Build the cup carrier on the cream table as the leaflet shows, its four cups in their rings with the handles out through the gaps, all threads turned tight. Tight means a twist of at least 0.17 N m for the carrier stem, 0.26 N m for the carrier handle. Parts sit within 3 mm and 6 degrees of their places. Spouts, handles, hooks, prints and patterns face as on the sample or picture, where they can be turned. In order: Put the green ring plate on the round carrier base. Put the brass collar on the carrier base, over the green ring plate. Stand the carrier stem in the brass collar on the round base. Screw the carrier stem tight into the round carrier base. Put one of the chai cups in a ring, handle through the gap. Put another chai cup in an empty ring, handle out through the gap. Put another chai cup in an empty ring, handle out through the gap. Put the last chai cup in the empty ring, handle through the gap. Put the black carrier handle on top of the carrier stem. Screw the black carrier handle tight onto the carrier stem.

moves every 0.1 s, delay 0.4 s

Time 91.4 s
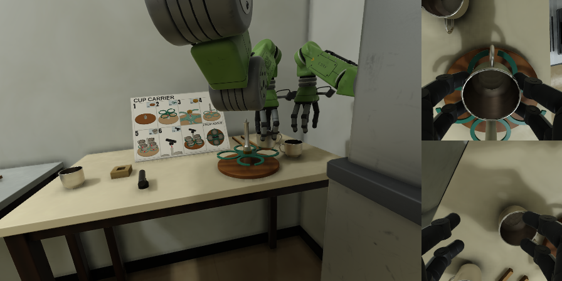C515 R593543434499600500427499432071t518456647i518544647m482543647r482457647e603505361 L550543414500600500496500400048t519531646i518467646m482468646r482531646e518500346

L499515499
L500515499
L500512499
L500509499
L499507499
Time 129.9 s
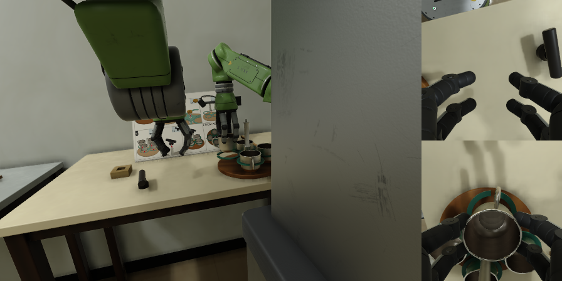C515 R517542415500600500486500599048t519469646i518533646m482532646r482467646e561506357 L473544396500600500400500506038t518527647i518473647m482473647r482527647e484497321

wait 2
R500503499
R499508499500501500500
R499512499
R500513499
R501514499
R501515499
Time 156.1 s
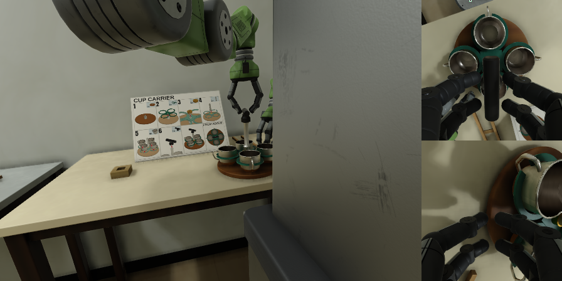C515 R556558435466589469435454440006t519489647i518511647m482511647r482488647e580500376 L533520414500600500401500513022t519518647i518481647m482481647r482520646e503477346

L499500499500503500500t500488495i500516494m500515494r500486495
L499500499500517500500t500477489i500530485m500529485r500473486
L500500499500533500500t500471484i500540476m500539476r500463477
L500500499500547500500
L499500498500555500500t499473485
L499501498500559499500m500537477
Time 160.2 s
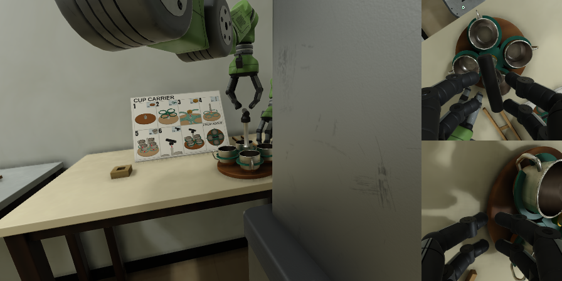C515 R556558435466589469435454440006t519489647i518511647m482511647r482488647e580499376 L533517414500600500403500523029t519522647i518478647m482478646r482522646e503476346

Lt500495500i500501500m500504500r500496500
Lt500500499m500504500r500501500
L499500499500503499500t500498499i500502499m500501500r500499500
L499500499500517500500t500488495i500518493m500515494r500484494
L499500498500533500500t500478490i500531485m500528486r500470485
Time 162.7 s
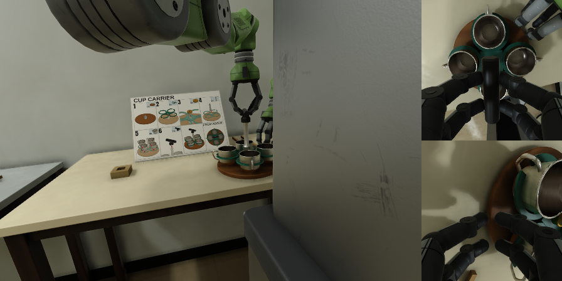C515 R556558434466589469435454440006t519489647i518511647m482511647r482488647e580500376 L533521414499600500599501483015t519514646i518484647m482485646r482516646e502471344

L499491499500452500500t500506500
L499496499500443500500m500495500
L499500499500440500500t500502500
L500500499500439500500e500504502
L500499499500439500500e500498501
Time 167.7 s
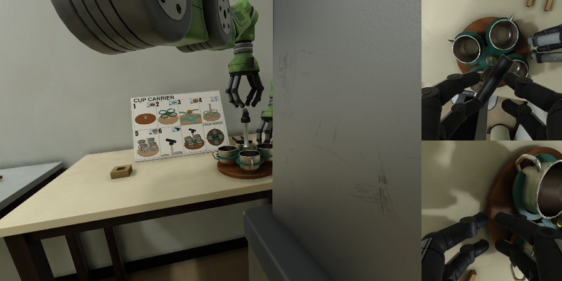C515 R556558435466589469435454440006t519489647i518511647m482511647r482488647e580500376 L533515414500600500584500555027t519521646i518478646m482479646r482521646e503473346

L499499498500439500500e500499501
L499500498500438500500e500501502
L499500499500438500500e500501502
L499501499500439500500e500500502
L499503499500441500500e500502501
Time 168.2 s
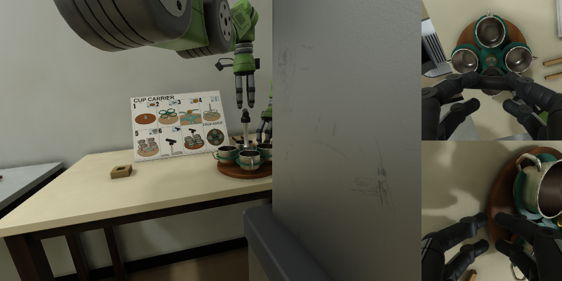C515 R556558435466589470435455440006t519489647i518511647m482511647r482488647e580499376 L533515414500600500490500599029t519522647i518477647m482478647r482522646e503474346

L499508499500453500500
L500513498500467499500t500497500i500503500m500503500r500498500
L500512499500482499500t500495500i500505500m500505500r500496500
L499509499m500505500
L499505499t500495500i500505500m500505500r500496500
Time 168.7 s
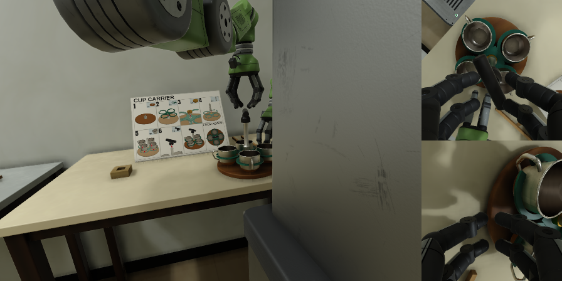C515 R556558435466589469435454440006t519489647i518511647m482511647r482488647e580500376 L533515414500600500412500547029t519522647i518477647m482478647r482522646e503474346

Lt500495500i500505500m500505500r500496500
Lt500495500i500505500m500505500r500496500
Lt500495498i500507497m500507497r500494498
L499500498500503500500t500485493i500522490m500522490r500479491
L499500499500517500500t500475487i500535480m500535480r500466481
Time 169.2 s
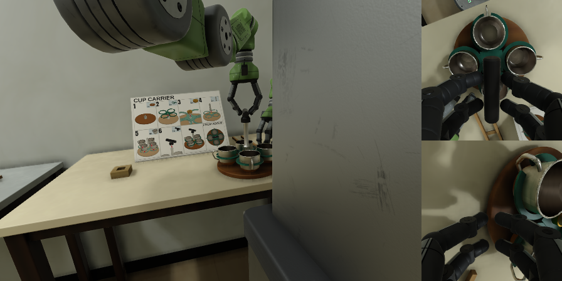C515 R556558435466589469435454440006t519489647i518511647m482511647r482488647e580500376 L533521414500600500401501517019t519517647i518482647m482483647r482518646e503479346

Re500500501 L499499499500533500500t500473485i500538477m500537477r500463478e499490499
L499499498501547500500
L499500498501556500500
L499501498500559500500
L499501498500560500500t499475486
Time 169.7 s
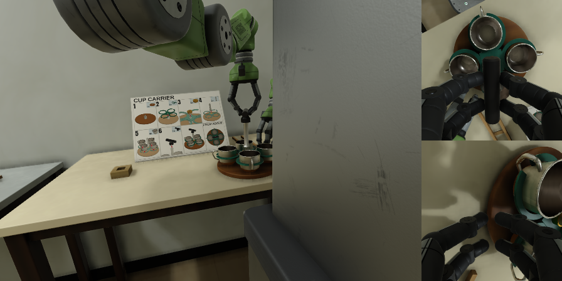C515 R556558435466589469435454440006t519489647i518511647m482511647r482488647e580500376 L533521414500600499408501539013t519514646i518485646m482486646r482516646e502478346

L499501498500560500500
L499501498500560500500
L499501499500560500500e500499501
L499501499500560500500
Re500500501 L499501498500560500500e500503500
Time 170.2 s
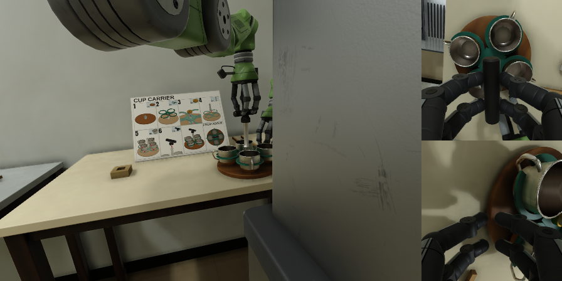C515 R556558435466589469435454440006t519489647i518511647m482511647r482488647e580500376 L533521414500600500487500599013t519514646i518485646m482486646r482516646e502472345

L499501498500560500500e500503500
L499501499500560499500e500503500
L499501499500559499500e499501500
L499501499500553500500
Re500498501 L499501499500543500500t500480491i500529485m500528485r500472486e500502501
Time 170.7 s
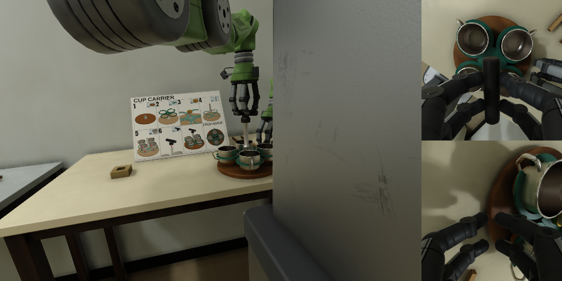C515 R556558435466589469435454440006t519489647i518511647m482511647r482488647e580500376 L533521414499600500574501567013t518514646i518485646m482486646r482515646e502471345

L499499499500526500500t500493497i500511496m500510496r500490496
L499496499t500501500i500500501m500499500r500501500
L499491499500500500500t500501500i500499500r500501500
L500486499500494499500t500501500i500498500m500499500r500501500
L499484498500480499500t500502499i500498499m500498499r500501499
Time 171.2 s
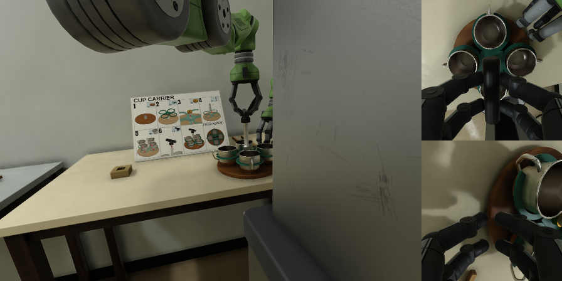C515 R556558435466589470435455440006t519489647i518511647m482511647r482488647e580500376 L533521414499600500598500480014t519514646i518484646m482486646r482516646e502472344

L499487498500465500500t500505500i500495500m500493500r500505500
L499492499500452500500t500505500
L500497499500444500500t500504501i500496500
L499499499500440500500i500498500
L499499499500439500500e501506503
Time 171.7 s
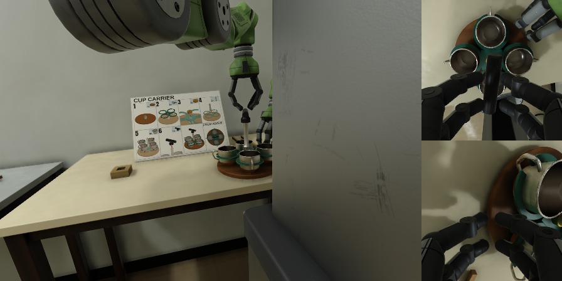C515 R556558435466589469435454440006t519489647i518511647m482511647r482488647e580500376 L533516414500600500600500498019t519517646i518482646m482484646r482518646e502470345

L499499499500438500500e501500502
L500500498500438500500e501498502
L500500498500438500500
L499500498500439500500e500503502
L499499499500439500500e500500502
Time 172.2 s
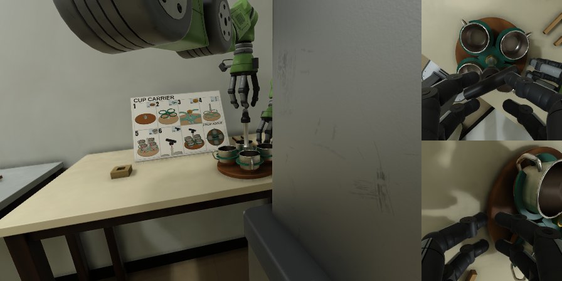C515 R556558435466589469435454440006t519489647i518511647m482511647r482488647e580500376 L533515414500600500554500584028t519522647i518478646m482478646r482522646e503474346

L499500499500439500500e500499501
L499501499500439500500e500500501
L499503498500441500500e500502501
L499508498500452500500
L499513498500466499500t500497500i500502500m500502500r500499501e500510501
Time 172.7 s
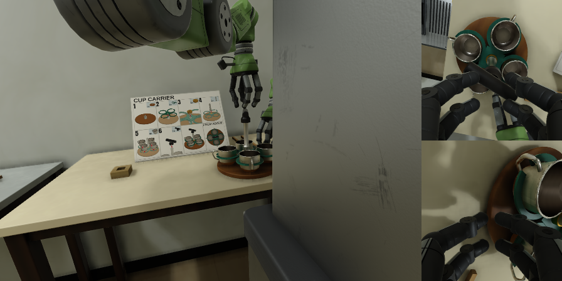C515 R556558435466589469435454440006t519489647i518511647m482511647r482488647e580499376 L533515414500600500450500587028t519522647i518478646m482478646r482522646e503474346

L499512499500482499500t500495500i500504500m500504500r500497501e499507500
L499509499t500495500i500504500m500504500r500496500e500505501
L500505499t500495500i500504500m500504500r500495500e500504501
Lt500495500i500504500m500504500r500495500e501502501
Lt500499500i500504500m500504500r500495500
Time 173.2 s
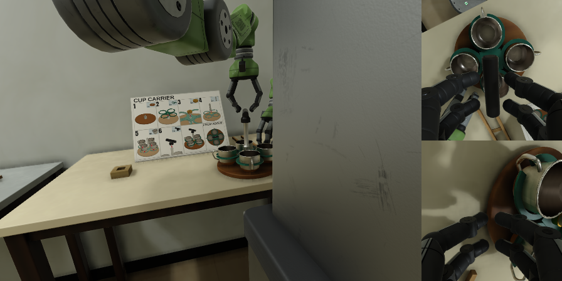C515 R556558435466589469435454440006t519489647i518511647m482511647r482488647e580500376 L533519414500600500402500521026t519521647i518479646m482479646r482522646e503477346

Li500499500m500504500r500499500
R499500498 L499499498500503500500t500492497i500510497m500509497r500490496
R496503496 L499499499500517500500t500478490i500528487m500526487r500472486
R494507494500501500500 L499500499500533500500t500468481i500543473m500541473r500457472
R494509495 L499500499500547500500t500465478i500547466m500544467r500453466
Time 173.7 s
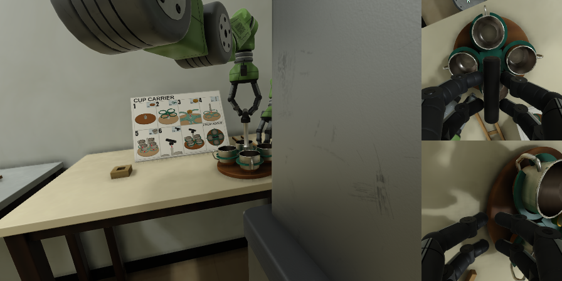C515 R556558435466589469435454440006t519489647i518511647m482511647r482488647e580500376 L533521414500600500402500519018t519516647i518483647m482484647r482517647e502478346

R497510498 L500500499501555500500
R499508499 L500501498501559500500t500467479m500544468r500455467
R500506499 L500502498500560500500
R500504499 L499502498500560500500
R500503499 L499503498500560500500
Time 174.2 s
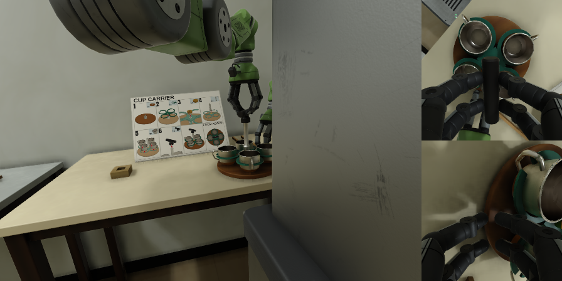C515 R554562433466589470434454440006t519489647i518511647m482511647r482488647e580502375 L533521414500600500431500573013t519513646i518484646m482486645r482514646e502475345

R500504499e500499501 L499503498500559500500e500500500
R500506499 L499503498500560500500e500503501
R499504499e500499502 L499503498500560500500e500504501
Re500499501 L499503498500558500500
Re499498500 L499503499500550500500e500502501
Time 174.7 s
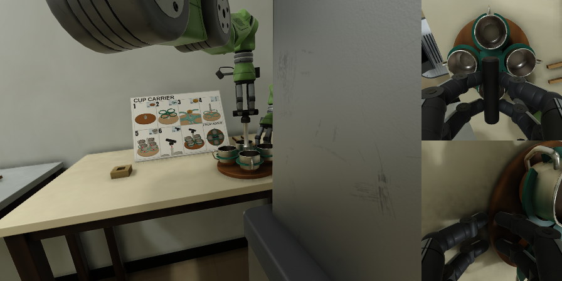C515 R554564433466589470434454440006t519489647i518511647m482511647r482488647e580502375 L533521414500600500521500598013t519513646i518484646m482486645r482514646e502471344

Rm500499500 L499503499499541500500
R499503498 L499503499499536500500e500504501
Ri500498500 L499503499500534500500
L499503499500534500500
Re499500499 L499503499500533500500e500503500
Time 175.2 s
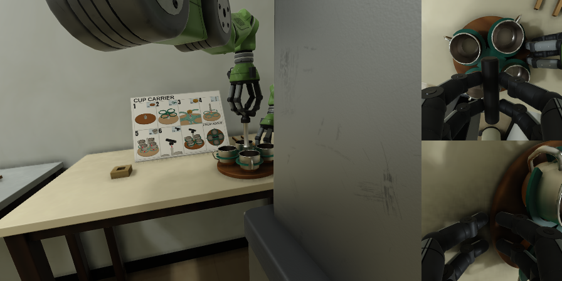C515 R554565433466589470434454440008t519489647i518512646m482512647r482488647e580501376 L533521414500600500592500538013t519512646i518484646m482486645r482515646e502471344

L499503499499522500500
Rm500498500
hold
Ri500497500
R499502498 L499502498t499475487i500538478m500535479r500463478
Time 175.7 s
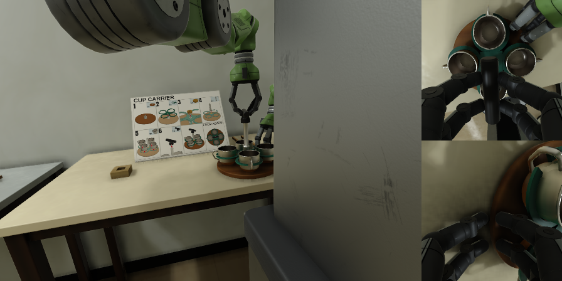C515 R554565433466589470434454440008t519489647i518512646m482512647r482488647e580501376 L533521414500600500598500481013t519512645i518484646m482486645r482515646e502471344

R500498499 L499500498500498500500t500491497i500515495m500513495r500486495
R501493500i500497500 L500498498500496500500t500501500i500500501m500500501r500500501
R502487501 L500497498500497500500i500499500m500499500r500501500
R503483501i500501500m500501500 L499496498t500501499i500499499m500499499r500501499
R502482500 L499490498t500501499i500498499m500499499r500502499
R501481500t500498500i500504500m500503500r500498500 L499484499500499500500e501495504
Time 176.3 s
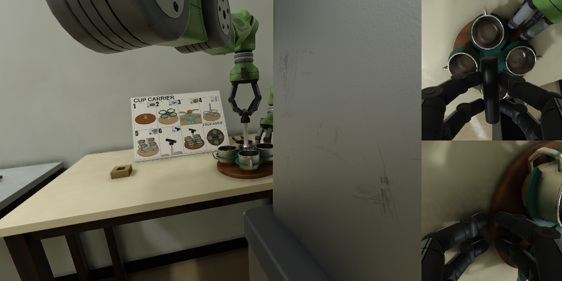C515 R554564434466589469434454440005t519489647i518510647m482510647r482488647e580501376 L533521414499600500598501482015t519514646i518483647m482485646r482516647e502472344

R500477500501500498500t500492500i500509500m500508500r500492500e499497501 L497481502500493500500t500508500i500493500m500493500r500507500e501495507
R501474502504500495500t500487500i500514500m500513500r500487500 L493480506500487500500t500514501i500488501m500487501r500512501
R506476510508499490500t500484500i500517500m500517500r500483500 L485484514500479500500t500518501i500484501m500482501r500516501
R511478519512499486500t500483500i500518500m500519500r500482500 L479489521500473500500t499519500i500482500m500480500r500518500
R515484525514500483500t500482500i500519500m500519500r500481500 L473495527500468500500t499519500i500481500m500480500r500519500
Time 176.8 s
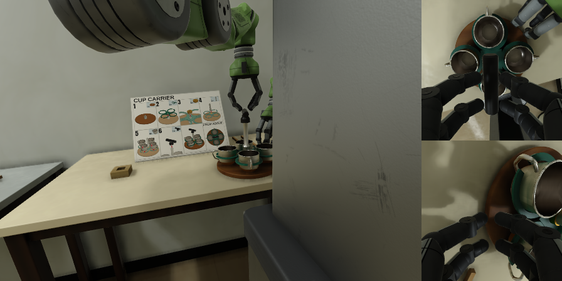C515 R556555435467590471434456440011t519486647i518513647m482513647r482486647e580499376 L532515414499600500599501486022t519517646i518479646m482482646r482519646e502470345

R516489526515500483500t500482500i500519500m500519500r500481500 L471498530500466500500t500514500i500487500r500515500
R514492523513500486500t500487500i500514500m500514500r500486500 L472500529501467500500r500509500
R511494518510500489500 L476502525501471500500t500503500
R506497509506500493500 L480501520501476500500
L485501515501482500500m500499500
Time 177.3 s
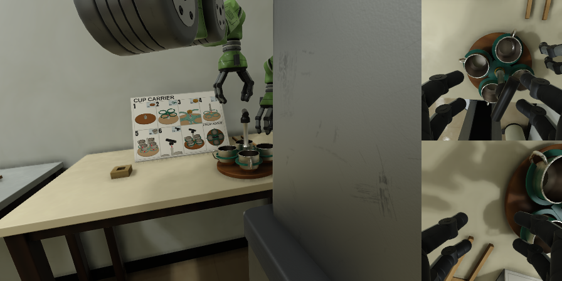C515 R561546444487598488427482434058t519462647i518537647m482537647r482463647e578498375 L523511424500600499596501528071t518543646i518457647m482457647r482542647e501468352

L491500508501490500500
hold
R500499499
hold
hold
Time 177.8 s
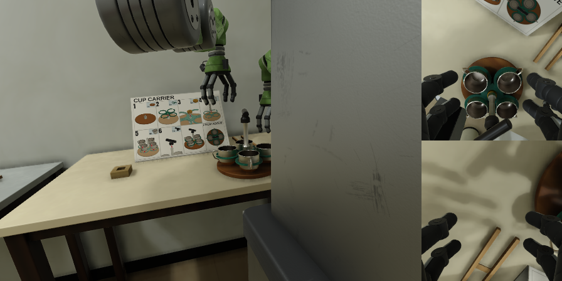C515 R565544451500600500426500433079t519452647i518547647m482547647r482453647e576498376 L513512436500600499574500567080t518548646i518452647m482453647r482548647e497468362

hold
hold
R499499498
hold
hold
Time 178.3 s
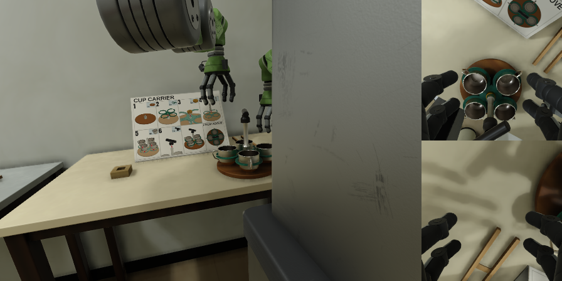C515 R565544451500600500426500433079t519452647i518547647m482548647r482452647e576498376 L512512436500600500574500567080t518548646i518452647m482452647r482548647e497468363

hold
hold
hold
hold
hold
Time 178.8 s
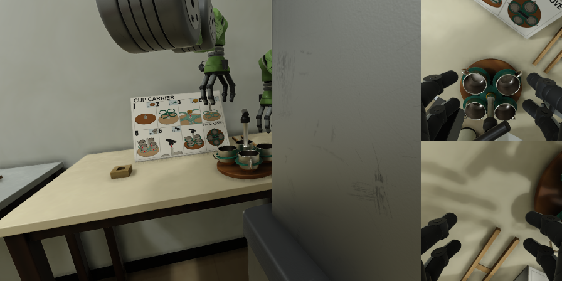C515 R565544450500600500426500433079t519452647i518547647m482548647r482452647e576498375 L512512436500600500574500567080t518548646i518452647m482452647r482548647e497468363

done
